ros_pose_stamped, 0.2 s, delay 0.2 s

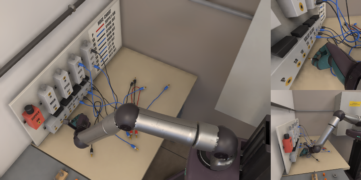R 754 -102 24, 70 -15 -70, -20 -98 0, 1, tips 16 36 124, 16 59 125, 7 44 65, -9 41 58, -21 41 52. Base. Camera 245 507 1280, 16 -57 -80, -96 -27 0
pose: {position: {x: 0.7542, y: -0.1019, z: 0.0236}, orientation: {x: 0.918, y: -0.094, z: 0.384, w: 0.040}}
gripper: {position: 0.0011}
thumb: {thumb_x: 0.0157, thumb_y: 0.0355, thumb_z: 0.1242}
index: {index_x: 0.0158, index_y: 0.0590, index_z: 0.1252}
middle: {middle_x: 0.0068, middle_y: 0.0443, middle_z: 0.0654}
ring: {ring_x: -0.0095, ring_y: 0.0412, ring_z: 0.0579}
little: {little_x: -0.0215, little_y: 0.0410, little_z: 0.0521}
base: {forward: 0.0000, left: 0.0000, turn_left: 0.000}

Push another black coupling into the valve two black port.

pose: {position: {x: 0.7254, y: -0.1339, z: 0.0609}, orientation: {x: 0.925, y: -0.109, z: 0.363, w: 0.041}}
gripper: {position: 0.0000}
thumb: {thumb_x: 0.0158, thumb_y: 0.0416, thumb_z: 0.1232}
index: {index_x: 0.0159, index_y: 0.0538, index_z: 0.1241}
middle: {middle_x: 0.0068, middle_y: 0.0443, middle_z: 0.0655}
ring: {ring_x: -0.0105, ring_y: 0.0422, ring_z: 0.0569}
little: {little_x: -0.0215, little_y: 0.0412, little_z: 0.0526}
base: {forward: -0.0001, left: 0.0000, turn_left: 0.000}
